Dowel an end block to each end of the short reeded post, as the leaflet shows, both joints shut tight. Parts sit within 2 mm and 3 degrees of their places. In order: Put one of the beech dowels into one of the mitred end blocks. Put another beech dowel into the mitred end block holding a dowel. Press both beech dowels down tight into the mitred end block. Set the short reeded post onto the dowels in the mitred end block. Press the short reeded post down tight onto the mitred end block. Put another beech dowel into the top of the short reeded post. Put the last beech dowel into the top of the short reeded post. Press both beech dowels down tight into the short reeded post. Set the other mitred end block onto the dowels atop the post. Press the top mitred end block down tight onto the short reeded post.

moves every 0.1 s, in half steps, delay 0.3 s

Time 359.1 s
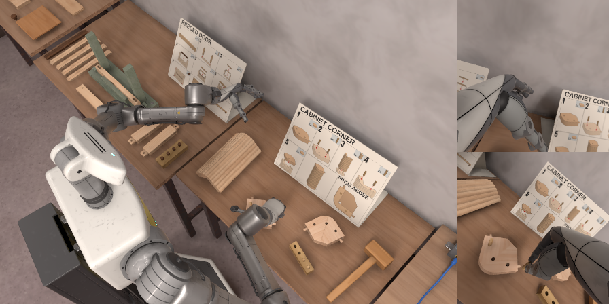C559 R500867400497600497564504577000t517541635i517563636m507548574r489545565e507817295 L491827495569564466456500410104t509510633i525388635m506387635r489387631e359818484

R499524496
R500516497
hold
hold
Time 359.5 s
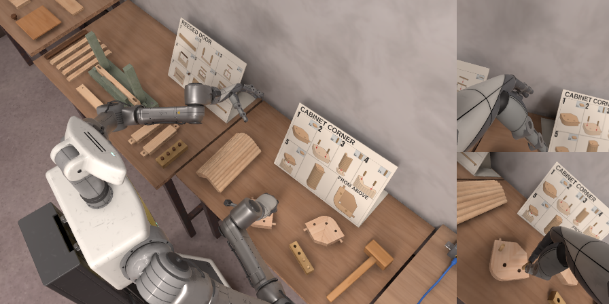C559 R496871405497600496564505577000t517541635i517563636m507548574r489545565e505821301 L491827495569564466456499410104t509510633i525388635m506387635r489387631e359818485

hold
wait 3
R500498497
hold
hold
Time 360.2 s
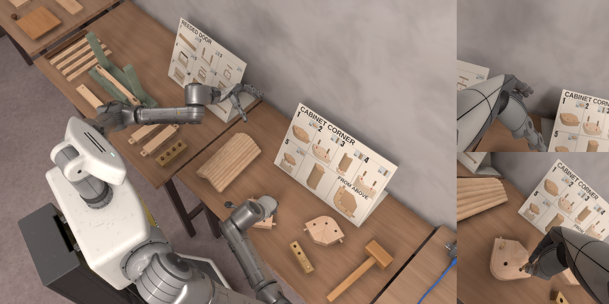C559 R496873405497600496564505577000t517541635i517563636m507548574r489545565e504821301 L491827495569564466456499410104t509510633i525388635m506387635r489387631e359818485

hold
R494512494511500486500
R492522492521500476500
R490524490516500482500
R494516494
R499512499
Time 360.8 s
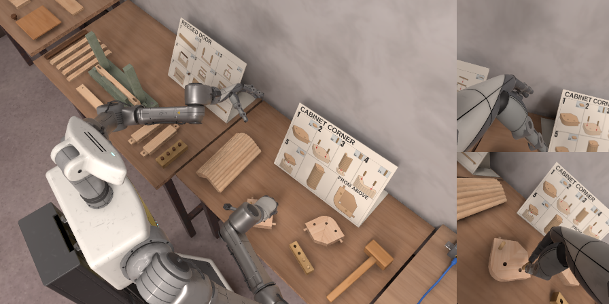C559 R496875404503600501564498577000t517541635i517563636m507548574r489545565e502822299 L491828495569564466456499410104t509510633i525388635m506387635r489387631e359818485

R501508499501500499500
R500506497
R500504497e504496501
hold
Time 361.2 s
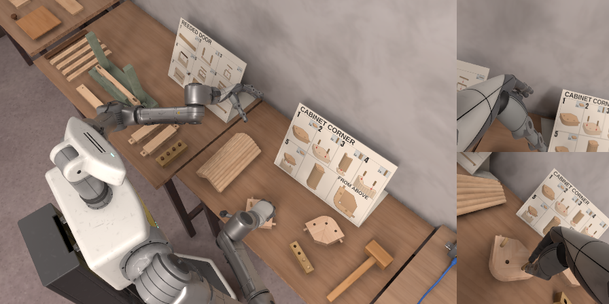C559 R495878404508600505564491576000t517541635i517563636m507548574r489545565e497826296 L491827495569564466456499410104t509510633i525388635m506387635r489387631e359818485

hold
hold
R499500499
R499502499
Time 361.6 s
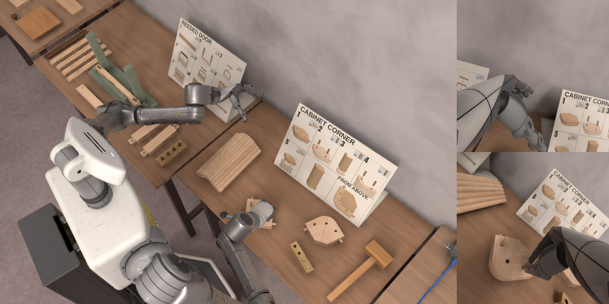C559 R495879404509599506564490576000t517541635i517563636m507548574r489545565e498826296 L491827495569564466456500410104t509510633i525388635m506387635r489387631e359818485

R499504499
hold
hold
hold
Rt500502499i500497499 L490518453517522503500e484490507
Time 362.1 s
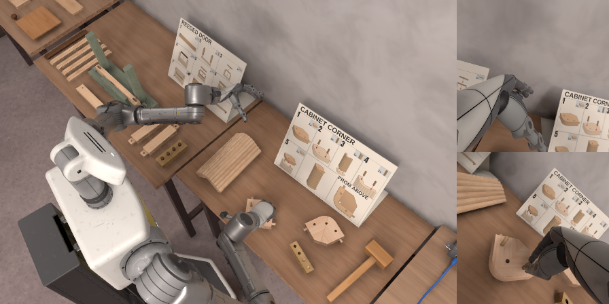C559 R495880404509599506564490576000t517541635i517563636m507548574r489545565e497826296 L491827495569564466456499410104t509510633i525388635m506387635r489387631e359818484

Rt500501500i500500501 L480540407535542507500e470486507
Rt500499500i500501500 L472552384542552508500
L472552381542552508500
R499496499t500499500i500501499 L474552381541554510500
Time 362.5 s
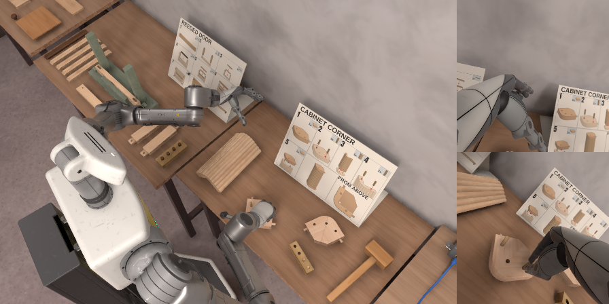C559 R496880404509599506564490576000t517540635i517563636m507548574r489545565e497826296 L489830489564568465448506415104t509510633i525388635m506387635r489387631e357817485

R499488499t500498500 L474554381541554510500
R500472497t499495500i499505500 L474554381542554508500
R500458497501502499500t499494500i499505500m500500502r500499503 L473554380542554508500
R499448496513514493500i499503500r500499504 L474552378541554510500e535494513
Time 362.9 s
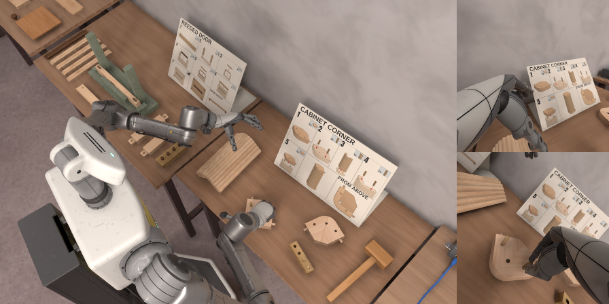C559 R495879404509599506564490576001t517539635i517565636m507548574r489545565e497826296 L483842466547582468420524444104t509510633i525388635m506387635r489387631e353816485

R496452493523526486500t500498499i500500499m500500502r500499504 L473552380541552510500e548496511
R494482494518522487500m500500502r500500503 L472554378541552510500
R497514497510510493500i500499500m499500502 L473554388537550508500
R499520499m499500502 L483554424524534507500
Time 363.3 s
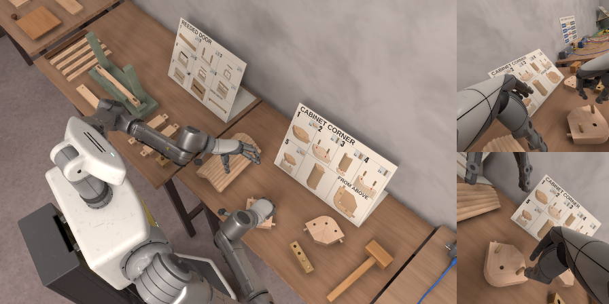C559 R496871404512599511568484571009t516534635i516569636m507548575r489544569e497826295 L478854442532593481406530486104t509510633i525388635m506387635r489387631e357816486

Rm500500502r500500501 L493548465511516503500
Rm500500502 L496530487
Rm500500502
hold
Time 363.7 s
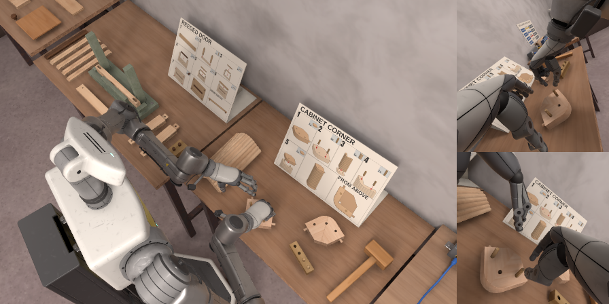C559 R495872404518597516572476565008t516534634i517568636m506547578r489544571e491830293 L473865424524597495405525519104t509510633i525388635m506387635r489387631e366818485

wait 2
Lt502489503i501492497m500496500r500499500
Lt507457505i502478489m500482497r499491498
Lt513421494i503465478m499466490r497476490
Lt518406473i503467475m498457479r495471485
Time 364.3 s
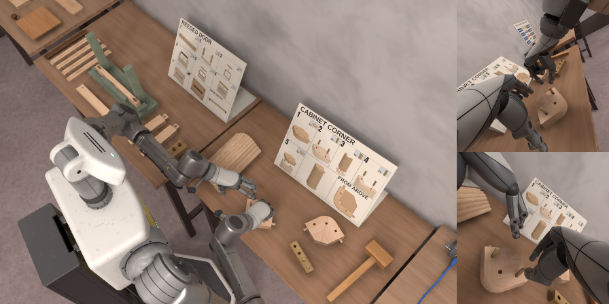C559 R495872404518597516572476565008t516534634i517568636m507547580r489544571e491830293 L473868424524597495405525520104t509510633i525388635m506387635r489387631e366820483

Lt515427466i502478481m498471483r494470479
Li501491491m499485488r495481485
Li500497496m500493493r498492494
Lt501498497i496509509m500503503r499499500
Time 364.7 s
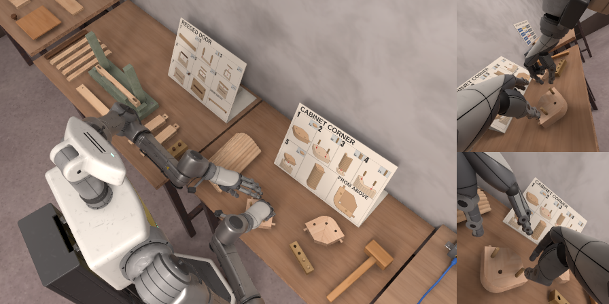C559 R495872404518597516572476565008t516534634i517568636m507547580r489544571e491830293 L473868424524597495405525520068t521438631i528355616m506353626r486365623e366820483

Lt498511498i490541527m499543521r500522515
Lt496530494i490575529m500596509r504577516
Lt494546485i495585515m502603468r507604480
Lt495540482m503568446r507582450
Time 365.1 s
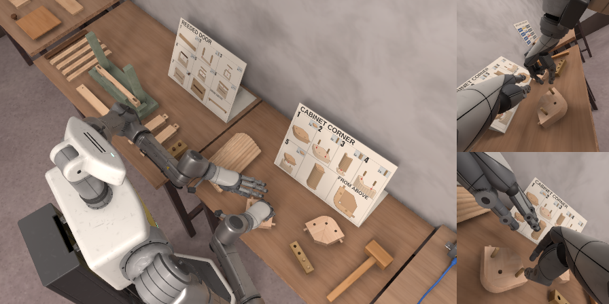C559 R495872404518597516572476565008t516534634i517568636m507547580r489544571e491830293 L473868424524597495405525520039t530399605i528349610m505338613r482347610e366820483

Lt498522482i501529497m502523458r504535450
Lt501504488
Lt500502496i500504499m500501496r501501493
Ri500501500 Lr500499495
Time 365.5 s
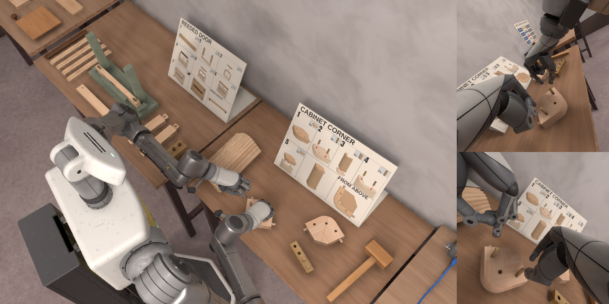C559 R495872404518597516572476565008t516534634i517568636m507547580r489544571e491830293 L473868424524597495405525520000t523445598i518435638m506449596r488452599e366820483

Rt501507500i500508501m500499505r500499501 Lt500502499r500499496
Rt505530494i498545497m498510533r500500519
Rt511555480i505566485m497555555r497525550
Rt513561469i507570473m497603535r493580552
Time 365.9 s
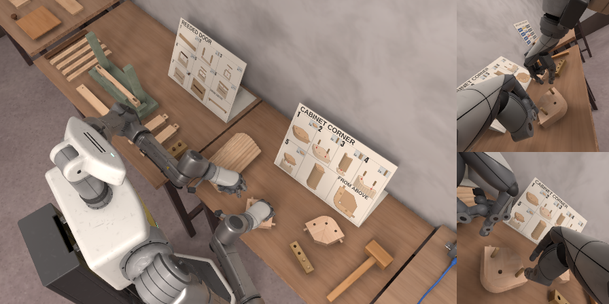C559 R495872404518597516572476565008t516534634i517568636m507547580r489544571e491830293 L473868424524597495405525520000t523451587i519447635m507453580r490457574e366820483

Rt509542474i511543475m500602502r492609515
Rt505521483i508519486m502562479r495587485
Rt501505496i505506494r499531486
Rt499497501i499492508m500501499r500503497
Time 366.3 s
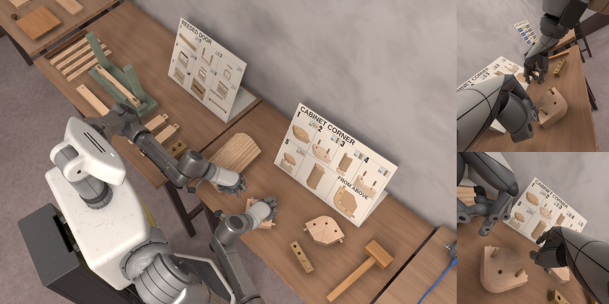C559 R495872404518597516572476565016t525582619i520632624m503598637r486567623e491830293 L473868424524597495405525520000t523452587i519448635m507453580r489456571e366820483

Rt497485502i491461525m499455519r501477513
Rt496469493i490425529m500404503r504426510
Rt494456482i494419517m502397463r507400474
Rt495458481i500440504m503435449r507422448
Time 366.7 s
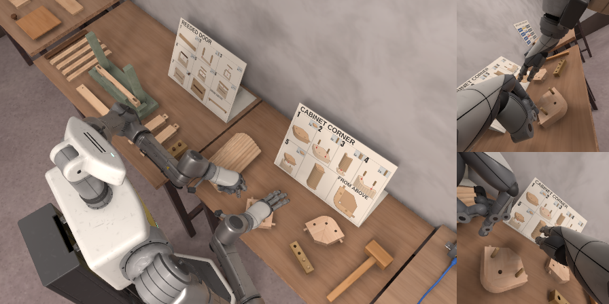C559 R495872404518597516572476565038t529601605i527650610m505659617r481648614e491830293 L473868424524597495405525520000t523452587i519448635m507453580r489456571e366820483

Rt496464476i504454497m502480465r504467453
Rt497467473i505463496
Ri505464496m500499497r500499493
Rt499473466i503476495m500499497r500501495
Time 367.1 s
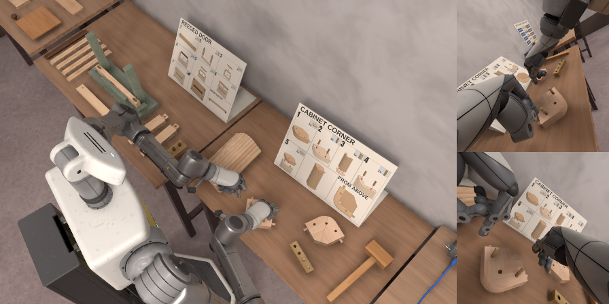C559 R495872403518597516572476565000t525582617i513592638m506549595r488547596e491830293 L473868424524597495405525520000t523452587i519448635m507453580r489456571e366820483

Rt501490470
Rt500495489i501496497m500501496
Rt500497496i500499499
Rt500499497m500500498
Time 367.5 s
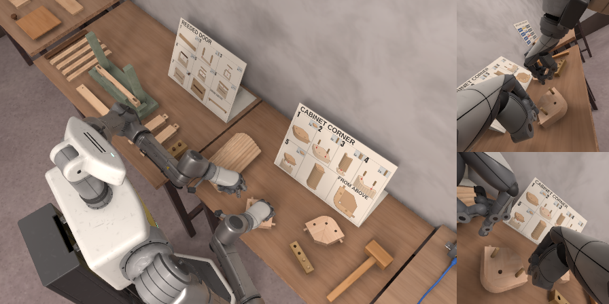C559 R495872404518597516572476565000t522550599i517559637m507546584r489543573e491830293 L473868424524597495405525520000t523452587i519448635m507453580r489456571e366820483

Rm500500499 L500500500
Rt500501499 L511508497
Rt500501499 L524516493
L531522491501502501500
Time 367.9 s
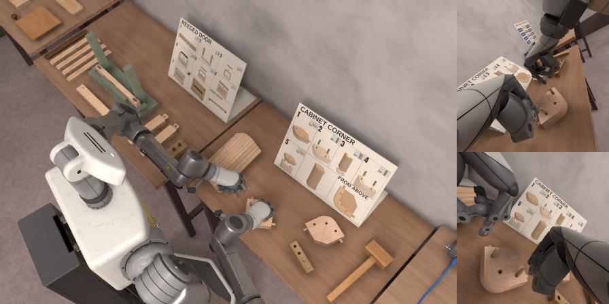C559 R495872404518597516572476565000t522546588i518556634m507547581r489544572e491830293 L473868424524597495405525520000t523452587i519448635m507453580r489456571e366820483

R499502499t500501499 L533522493
R500512500e501500504 L533522493500500500500
R497522500e499502504 L530522493
R497522500501502499500e497504503 L520518494
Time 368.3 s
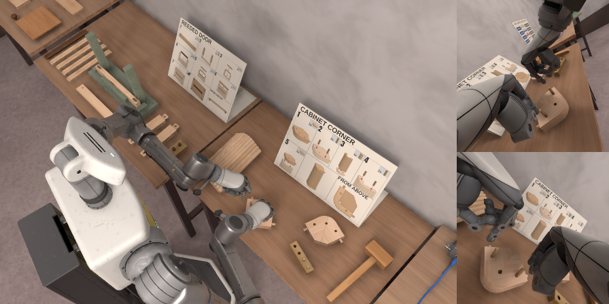C559 R495872404518597516572476565000t522547587i518556634m507547580r489544572e491830293 L478871423523597495405524521000t523452587i519448635m507453580r490456571e370822482

R499518499e496504501 L508512497
R499514499e496502501 L499512499
R499512499e497502500 L497514500
R499514499e497502500 L497514500
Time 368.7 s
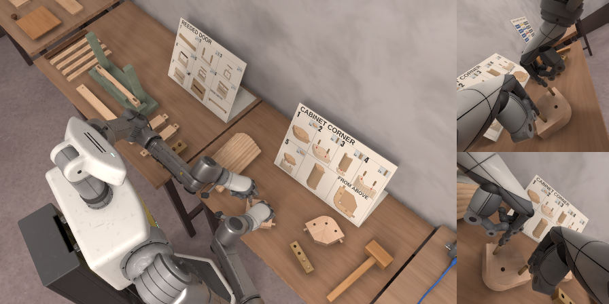C559 R495876404518597516573475564000t522547587i518555634m507547580r489544572e491831294 L483876421523597495405524520000t523452587i519448635m507453580r490456571e375824479

R499516499i500499500e496504501 L497518500
R499520499 L497522500
R499524499i500498500 L497524500
R499528499i500498499 L497528500
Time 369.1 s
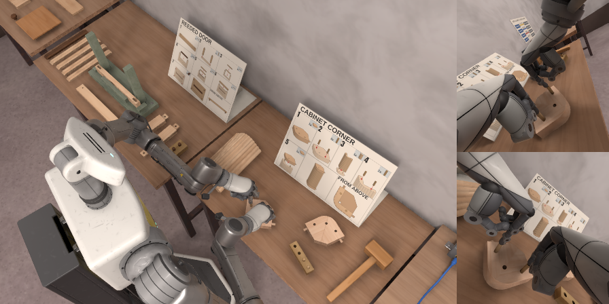C559 R495878404519597517573475564000t522547587i518555633m507547580r489544572e490831294 L483878422524597495405524520000t523452587i519448635m507453580r490456571e375826478

R499532499i500498499 L497532500
R497534497i500496499 L499534501
R497536497i501494498 L499536501
R497536497i501492497 L496538501
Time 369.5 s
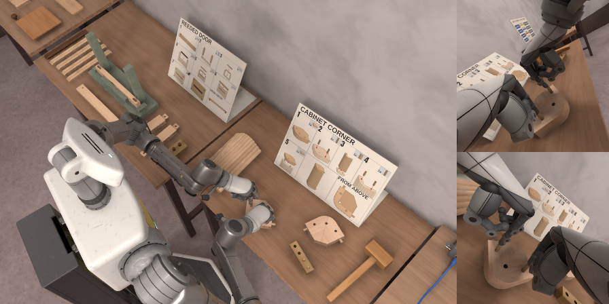C559 R496880404519597518572474564000t522547587i518554633m507547580r489544572e489832294 L483879421525597495405525520000t523452587i519448634m507453580r489456571e374826477

R497538497i501490496 L496538501
R496538496i502488496 L496538501
Ri502488496
Li499497501
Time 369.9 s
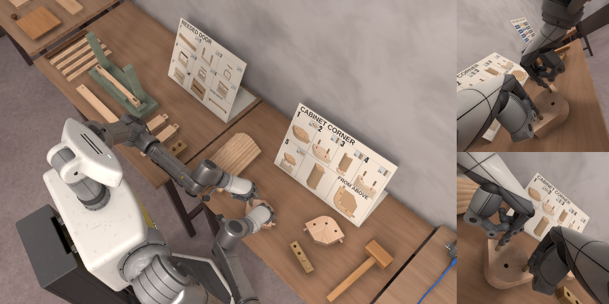C559 R496881404520596518572473564000t522547587i519553632m507547580r489544572e488832294 L484881421525597495406526521000t522452587i519450634m507453580r490456571e374827476

hold
Ri502488496
R494540494 L494540503
R494544494i502487497 L494542503i499496501
R493546493 L496542501
R493542493i502490496
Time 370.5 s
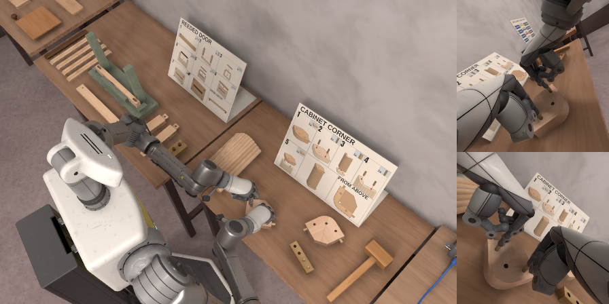C559 R496881404520596518572473564000t522547587i519551632m507547580r489544572e488832294 L484881421525597495406526521000t522452587i519450634m507453580r490456571e374827476

R494530494 L496530501i499495502e501502499
R497514494t500501500i502489495 L494516503e503496506
R497500494 L497502503
R494484494i502490495e510492501 L497486500
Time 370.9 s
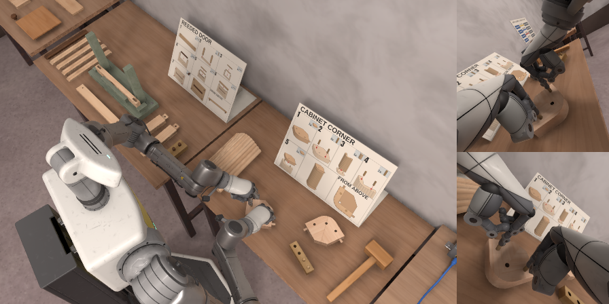C559 R496881404520596518572473564000t522547587i519549633m507547580r489544572e488832294 L484881421525597495406526521000t522453587i519450634m507453580r490456571e374828475

R486462489 L487464501i499497501
R479444482i501495498 L473446501i500499500
R462440468i500502501 L451440507i500503499
R449444458i499503501e491496475 L436442510
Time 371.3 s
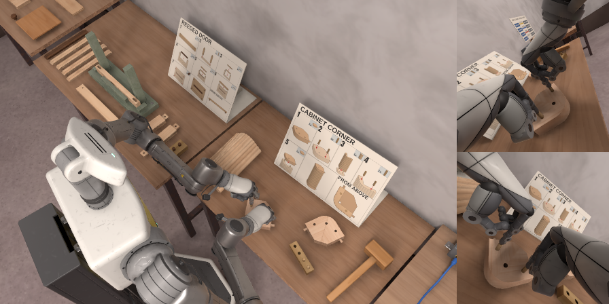C559 R495879404518597517573475564000t522546587i520545632m507547580r489544572e489832293 L483879422523597495405524520000t522453587i518445635m507453580r489456571e375826478

R460462466i499503501e494498483 L451462510i500503499
Ri499504501e499498496 L479486504i500501500
Ri499505502
hold
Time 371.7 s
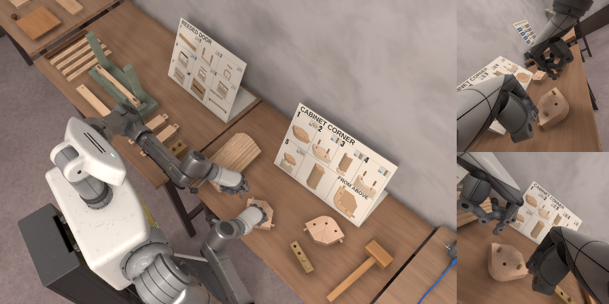C559 R487867397518597517573475564000t522547587i520547633m507547580r489544572e488831289 L473867424524597495405524520000t522453587i518447635m507453580r490456571e368820483

Ri499502501 L500500497
Ri500501500
R496500499
R496502499
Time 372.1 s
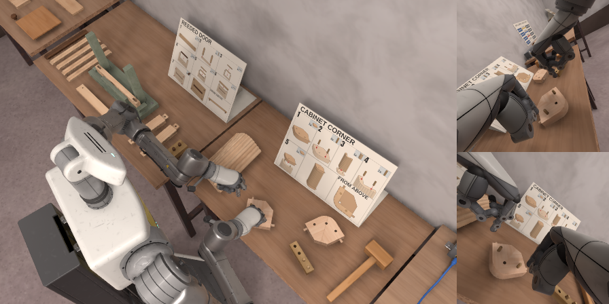C559 R487867396518597517573475564000t522548587i519551634m507547580r489544572e488831288 L472867424523597495405524520000t522453587i518448635m507453580r490456571e366819485

Ri500499500
hold
Ri500499500
Ri500501500
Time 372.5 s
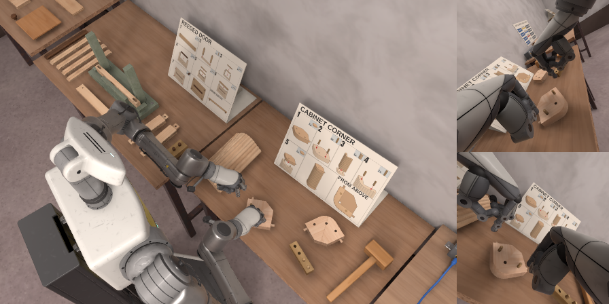C559 R487867396518597517573475564000t523548587i519551634m507547580r489544572e488831288 L472866424523597495405524520000t522453587i518448635m507453580r490456571e366819485

Lt500500502i500498501
Lt499499513i499484503m500499509
Lt494514538i500468505m499488535
Lt489542545i504452502m499465550
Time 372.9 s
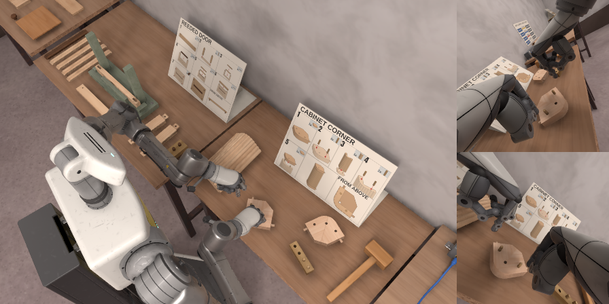C559 R487867396518597517573475564000t523548587i519550634m507547580r489544572e488831288 L472867424523597495405524520000t522453587i518448635m507453580r490456571e367819485

Ri500502501 Lt488555532i507453498m500440543
Lt492544510i505473497m501447521
Lt497521499i504485497
Ri499501500 Lt499507498m501488499
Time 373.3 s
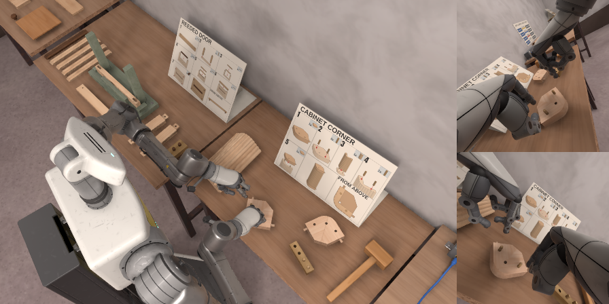C559 R487867396518597517573475564000t522547587i519549634m507547580r489544572e488831288 L472867424523597495405524520038t515476631i520410639m505433624r490456571e367819485

hold
R503500486507504507500 L483484503503492492500t500499500i501500500m500504500
R508502460524512524500 L451452507507474476500t501495500i500505500m500509500
R513506436538518538500 L424436514511458463500t501491500i500508500m500512500e361550415
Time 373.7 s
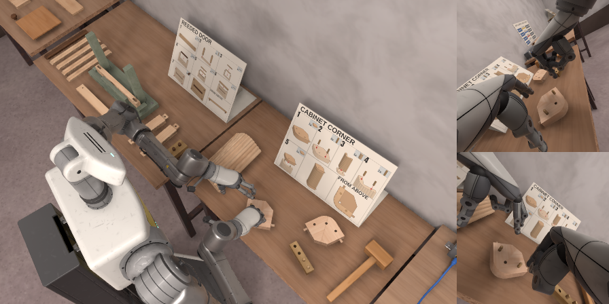C559 R487867396518597517573475564000t523548587i519550634m507547580r489544572e488831288 L472867424523597495405524520103t509509633i525390636m507389635r490456571e367819485

R514506426545522542500 L415448520514450458500t502490500i500507499m500511500e344552384
R517510426547522544500 L418478528517448455500t502490500m500511500e344542362
R518512431547522544500 L422510538517448455500t502490500i500504499m500511500e357526352
R520512432547522544500 L424534540517448458500t502489500i500507500m500511500e384510364
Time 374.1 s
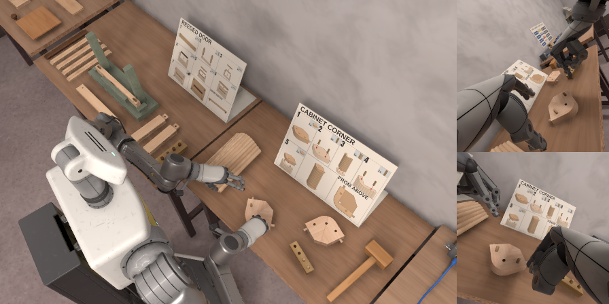C559 R488868388503594533582479553000t522548587i519549634m507547580r489544572e484828275 L463857427540591506408540503088t510502634i525397637m507399635r490456571e350824476

R517512432548524542500 L421548534517450458500t502489500i500510500m500505500e421504393
R511512443538520535500 L419550521515452456500t501495500i500511500m500505500e455506418
R504508467 L415554503515452456500t501496500i500511500m500504500e480516424
R500502492507504504500 L425556493514456460500t500497500i500505500
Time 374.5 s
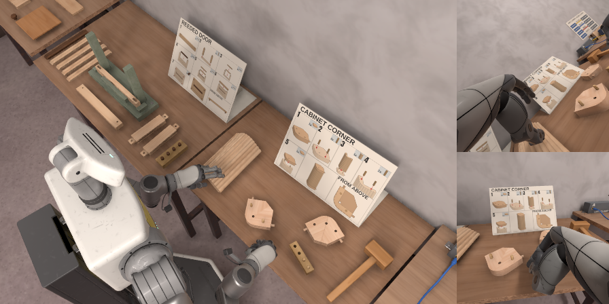C559 R491869375483576563594493534000t522548587i519549634m507547580r489544572e472818252 L447858436558574533429566478065t512489634i525404636m507412635r490456571e322830449

L450556496511464469500t500501500i501500500m500501500
L482550510507474479500t500491499i500504499m500505499r500500499
L507538521t500500501i500501500m501500500r499500500
L517524523500496497500t500498500i500502500m500501500
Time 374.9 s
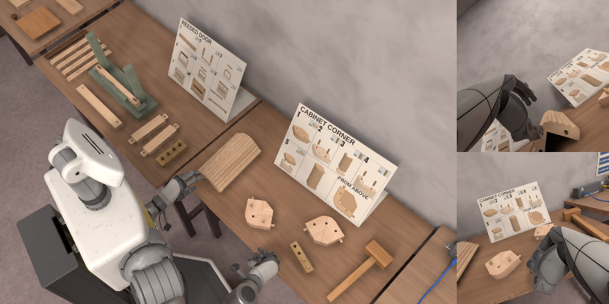C559 R492870370479564574596500527000t522548587i519549634m507547580r489544572e458818244 L432868438562551559460586468052t513484634i525415636m507416635r490456571e315832433

L511512514m500497501r500500501
hold
Lm500499500
hold
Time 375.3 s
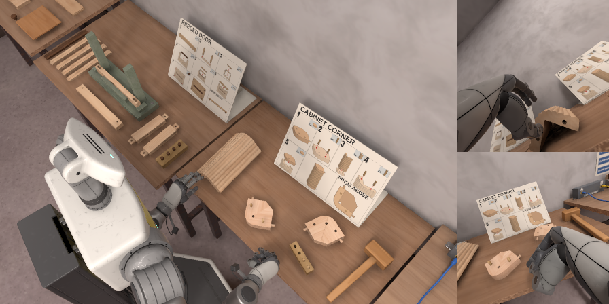C559 R492870370479564574596500527000t522548587i519549634m507547580r489544572e457818244 L433875442561545565469589467049t513482634i526416635m507418635r489456571e322837429

hold
hold
R500498503 L499500501
hold
R501498501 L499500501
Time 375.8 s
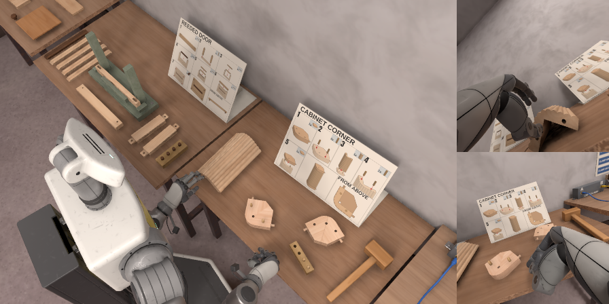C559 R492870370479564574596500527000t522548587i519549634m507547580r489544572e457818244 L433875442561545565469589467049t513481634i526416635m507417635r489456572e322837429

hold
hold
L510508513
L521514524
L526518531
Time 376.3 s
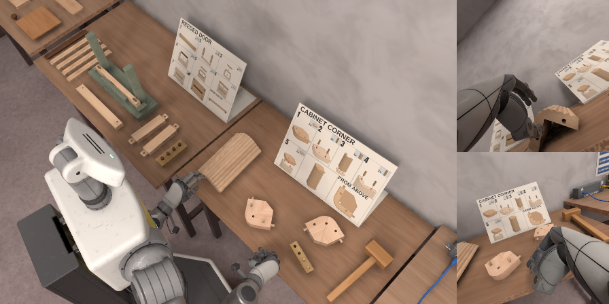C559 R492870370479564574596500527000t522548587i519549634m507547580r489544572e458818245 L433875442561546565469589467049t513481634i526416635m507417635r489456572e322837429

L524516530
L520510525
L518504521
L516502518
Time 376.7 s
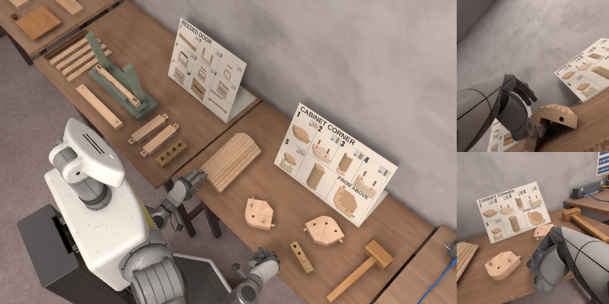C559 R492870370479564574596500527000t522548587i519549634m507547580r489544572e458818245 L437878446561545565469589467049t513481634i526416635m507417635r489456572e326839431

L514500517
L514498517
L514498517
L509498511
